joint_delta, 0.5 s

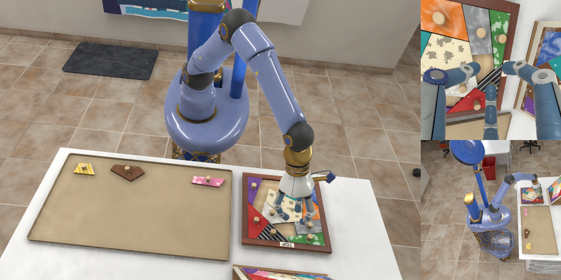R joints -32 30 4 93 -3 38 59, 533 326 999, 27 19 -94, 90 -40 18, 36, tips 0 -25 146, 23 13 147, -22 13 147. Torso joints 546. Base. Camera 1047 68 1788, -70 0 -72, -8 99 7

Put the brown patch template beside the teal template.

R621350474766515265427501t500500500i500500500m500500500 B500500500
